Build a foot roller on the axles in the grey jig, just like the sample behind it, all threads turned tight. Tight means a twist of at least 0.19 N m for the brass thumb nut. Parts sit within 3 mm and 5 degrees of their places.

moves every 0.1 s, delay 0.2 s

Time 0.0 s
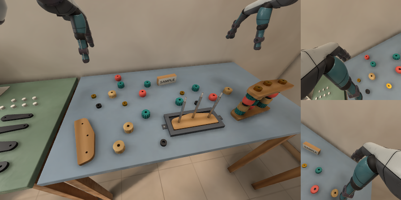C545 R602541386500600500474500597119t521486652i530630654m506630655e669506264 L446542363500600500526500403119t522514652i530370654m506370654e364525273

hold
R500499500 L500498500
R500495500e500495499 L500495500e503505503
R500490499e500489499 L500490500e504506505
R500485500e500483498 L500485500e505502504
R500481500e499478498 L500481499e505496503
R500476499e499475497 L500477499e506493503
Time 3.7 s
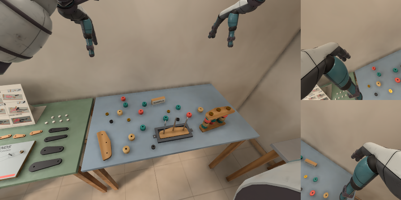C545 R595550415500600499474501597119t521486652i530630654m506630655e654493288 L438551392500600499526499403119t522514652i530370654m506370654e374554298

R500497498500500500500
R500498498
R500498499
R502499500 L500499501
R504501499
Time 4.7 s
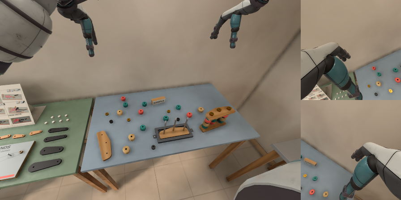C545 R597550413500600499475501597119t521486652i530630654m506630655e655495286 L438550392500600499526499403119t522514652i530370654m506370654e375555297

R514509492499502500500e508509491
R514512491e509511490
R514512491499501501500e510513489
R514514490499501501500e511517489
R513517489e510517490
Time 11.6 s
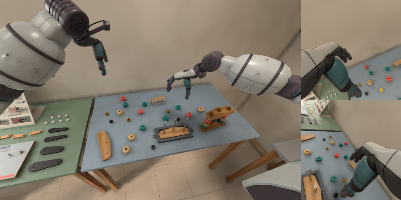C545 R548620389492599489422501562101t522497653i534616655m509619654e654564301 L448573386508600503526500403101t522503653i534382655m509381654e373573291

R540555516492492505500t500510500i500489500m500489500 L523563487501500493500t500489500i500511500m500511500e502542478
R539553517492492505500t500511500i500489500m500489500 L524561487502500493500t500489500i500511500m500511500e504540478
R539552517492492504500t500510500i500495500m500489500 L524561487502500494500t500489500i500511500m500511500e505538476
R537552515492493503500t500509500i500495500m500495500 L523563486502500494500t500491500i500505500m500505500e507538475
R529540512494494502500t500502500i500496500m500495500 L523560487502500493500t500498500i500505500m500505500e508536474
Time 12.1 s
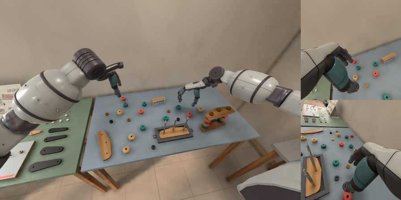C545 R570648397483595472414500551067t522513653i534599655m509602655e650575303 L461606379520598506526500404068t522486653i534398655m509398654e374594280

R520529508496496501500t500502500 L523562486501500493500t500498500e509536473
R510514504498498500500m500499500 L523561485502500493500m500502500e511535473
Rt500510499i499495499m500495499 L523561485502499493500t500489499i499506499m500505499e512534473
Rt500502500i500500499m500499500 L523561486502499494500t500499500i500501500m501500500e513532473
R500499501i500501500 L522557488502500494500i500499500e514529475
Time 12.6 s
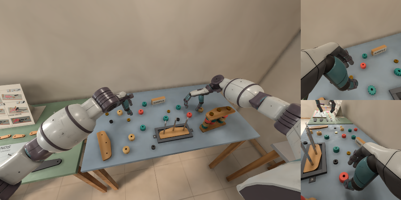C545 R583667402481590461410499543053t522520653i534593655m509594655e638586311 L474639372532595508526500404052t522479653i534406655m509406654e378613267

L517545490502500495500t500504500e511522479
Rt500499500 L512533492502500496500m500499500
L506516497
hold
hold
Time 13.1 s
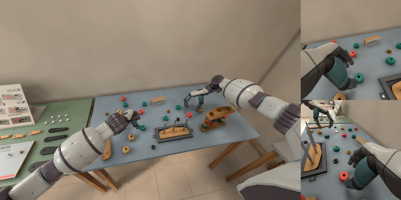C545 R583667402482590461409500543050t521523653i534593655m509593654e638586311 L484665366541591511527500404050t521477653i534407655m510407654e384627255

hold
R498515493
R495528487500500499500
R495533485
R496525489t500502500i500498500m500498500e500506496
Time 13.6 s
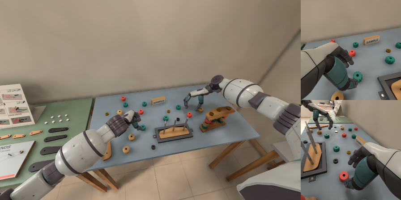C545 R583669402482590461410500543050t521523653i534593655m509593654e638587311 L485666366541590512527500404050t521477653i534407655m509406654e385628254

R497514494t500505500i500495500m500495500
R499504498t500509500i500492500m500492500
Rt500505500i500495500m500495500
Rt500504500i500495500m500495500
Rt500503499m500498499
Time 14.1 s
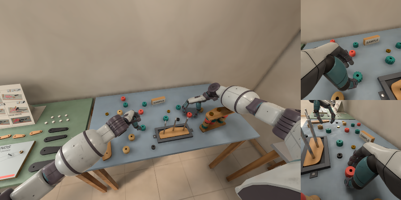C545 R581680397482591461410501543041t522528653i534589655m509588654e638590309 L485666366541590512527500404050t521477653i534407655m509406654e385628254

Rt501515496i499493498m500493497
Rt502526493i499489497m500488496
Rt502529491i498487496m499486495
Ri499486496m499485495
hold
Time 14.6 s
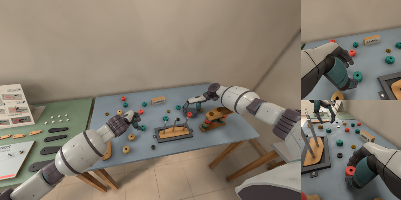C545 R581680396482591461410501543032t522532653i534584654m509585654e638590309 L485666366541590512527500404050t521477653i534407655m509406654e385628254

hold
Rt503526492i498487497
Rt502520495i498490498m500488497
R500498500t501516496i498492498m500491497
R499487500t501515496
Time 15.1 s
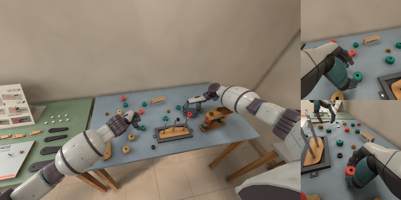C545 R581680396483591461410501543031t522533653i534584654m508585654e638590309 L485666366541590512527500404050t521477653i534407655m509406654e385628254

R498471499500499500500t501514497i499493498m500492497
R493454494500498500500t501514497m500492498
R487443488500497500500
R483437484500495501500t501517496e520471492
R480437481500494501500t502519495i499492498m500490497e517472494
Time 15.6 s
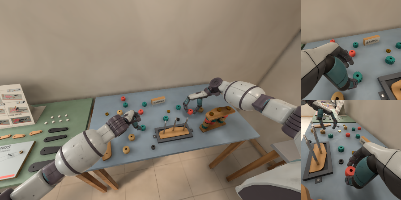C545 R579665395484591461409501541032t521531653i533583654m509585654e642585307 L485666366541590512527500404050t521477653i534407655m509406654e385628254

R474443476499493501500t502521495i499491498e513477495
R467450470499491500500m500489496
R459463463499489500500
R453476457499488501500m499489496
R453488456499488501500t502519495
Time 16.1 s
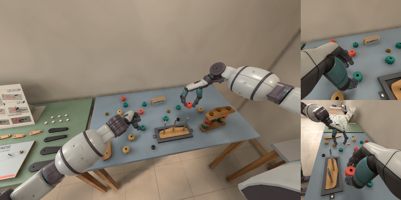C545 R565635382489591460404501528032t522532653i534584654m509585655e651572303 L485666366541590512527500404050t521477653i534407655m509406654e385628254

R456497460499488501500e493505507
R468507471499491501500t502518495i499492498m500490496
R481514484499495501500m500490497
R493512493
Rt500513497i499494499m500493498
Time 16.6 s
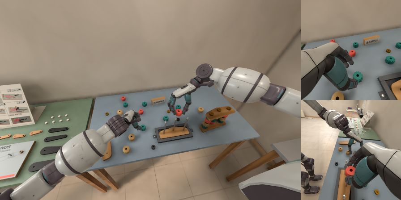C545 R545633363497591459400501509032t522532653i534584654m509585654e649573305 L485666366541590512527500404050t521477653i534407655m509406654e385628255

hold
hold
R499503500 L506515501
R499505500 L513528503
R500507500 L515533503e516513500
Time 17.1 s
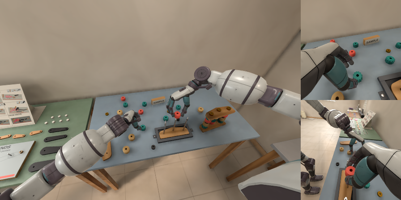C545 R544635362497591458400500509032t522532653i534584655m509585655e648575305 L485666366541590512527500404050t521477653i534407655m509406654e385628255

R500506501 L512525503e512509501
R500507500 L507515501
R500507500
R500504500
hold
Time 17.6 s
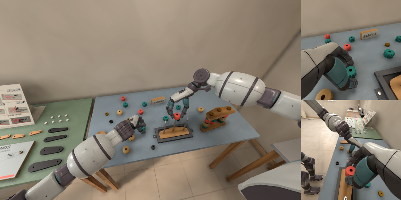C545 R544638362497591458400500509032t522532653i534584655m509585655e648576305 L491679367541590511527500404050t521477653i534407655m509406654e391633254

hold
hold
R500514500t501512497 Lt500497500i500504500m500503500
R500529500 Lt500493500i500507500m500507500
R500537499t501513497 Lt500490500i500510500m500510500
R500535500t501514497m499492497 L500500501t500495500i500505500m500505500
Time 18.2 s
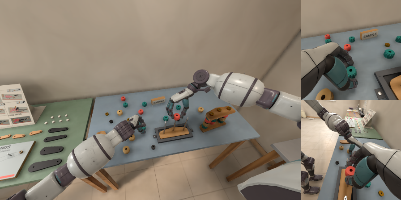C545 R544641362497591458400500509032t522532653i534584655m509585655e647577305 L491679367541590512527500404050t521477653i534407655m509407654e392633254

R500535500t501516496i499493498m499491497 Lt500498500i500505500m500505500
R500536500t501514497i499495498m500492497e493512501 Lt500496499i500502499m499502499
R500536500e492511502 Lt501484497i499508498m499507498
R500534500t501517496i499493498m500491497 L501498500t502473492i498512496m499511495
R500530500t500516496 L501487500t503472491i498513496m499513495
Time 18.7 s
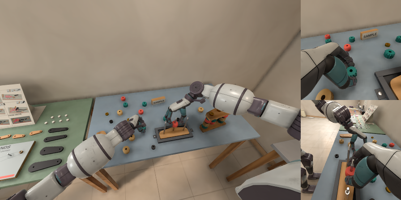C545 R544661362496590457400500509032t522532653i534583654m509585654e644585305 L491679367541590512527500404035t521471653i534416655m509415655e392633254

R500524500t500513497i499495499m500493498 L501471500t503472491i498515496m500515495
R500512500t500504499i500498499m500498499 L501453500500501500500t503475493i499514497m500514496e490487513
R500504500t500499500i500501500m500501500 L503441499500503500500t502480495i499512497m500511496e488481519
L505434498500504500500t502480495i499511497m499511496e489478523
Rt500499500i500501500m500501500 L507433498499506500500e491477526
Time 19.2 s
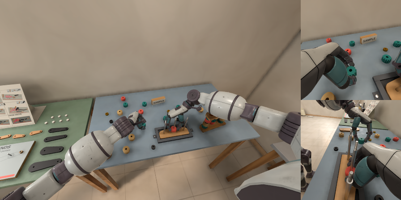C545 R544674362496590458400500509033t522531653i534583654m509585654e640591306 L491668367541590512527500404032t521468652i533417654m509415654e390630257

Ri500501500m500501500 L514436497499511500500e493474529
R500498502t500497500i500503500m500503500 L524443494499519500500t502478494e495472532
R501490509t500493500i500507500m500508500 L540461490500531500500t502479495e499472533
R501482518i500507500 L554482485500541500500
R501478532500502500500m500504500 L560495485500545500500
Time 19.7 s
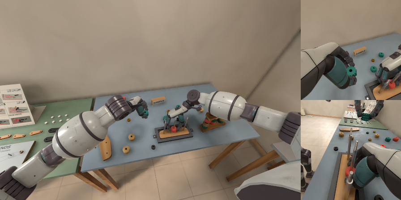C545 R544674362497591458400500509037t522529653i534586654m509587654e640591306 L497634365543590504509500400032t521469653i534417654m509416654e386617271

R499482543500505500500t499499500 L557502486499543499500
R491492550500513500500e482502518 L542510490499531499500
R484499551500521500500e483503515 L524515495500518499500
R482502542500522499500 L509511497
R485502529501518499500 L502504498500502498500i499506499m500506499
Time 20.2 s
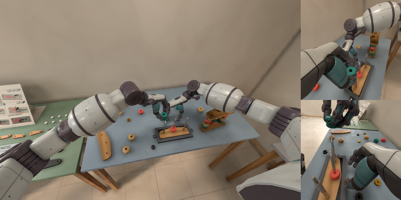C545 R542666380492590458402500518050t521523653i534593654m509593654e634590312 L524631356534591476442500418032t521469653i534417654m509416654e394607289

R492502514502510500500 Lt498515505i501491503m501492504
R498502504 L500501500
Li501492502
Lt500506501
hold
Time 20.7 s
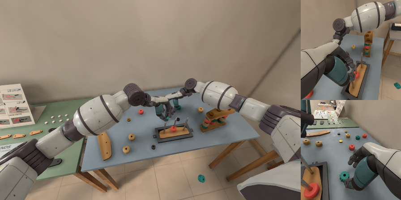C545 R537667394483590461409501542050t521523653i534593654m509593654e630592316 L527634355534590474437501423020t521460652i533420654m509420654e396608289

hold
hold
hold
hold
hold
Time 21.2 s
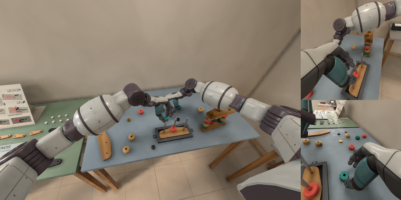C545 R536667394483591462409500542050t521523653i534593654m509593654e630592316 L527634356534590474437501422028t521466653i534418654m509417655e396608289

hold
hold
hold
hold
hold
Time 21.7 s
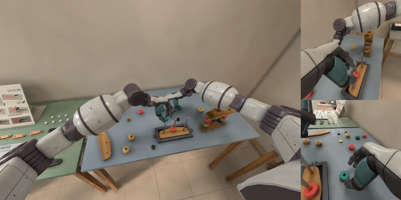C545 R536667394483591462409500542050t521523653i534593654m509593654e630592316 L527634355534590474437501422028t521466653i534418654m509417655e396608289

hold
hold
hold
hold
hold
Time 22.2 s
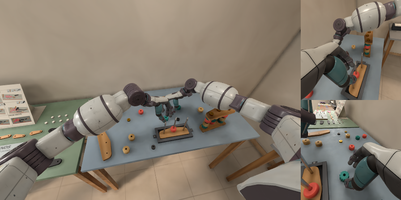C545 R536667394483591462409500542050t521523653i534593654m509593654e630592316 L527634355534590474437501422028t521466653i534418654m509417655e396608289

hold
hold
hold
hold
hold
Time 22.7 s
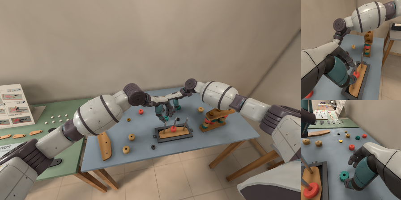C545 R536667394483591462409500542050t521523653i534593654m509593654e630592316 L527634355534590474437501422028t521466653i534418654m509417655e396608289

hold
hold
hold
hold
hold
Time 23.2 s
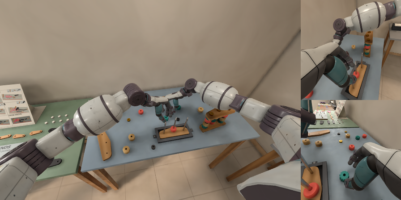C545 R536667394483591462409500542050t521523653i534593654m509593654e630592316 L527634355534590474437501422028t521466653i534418654m509417655e396608289

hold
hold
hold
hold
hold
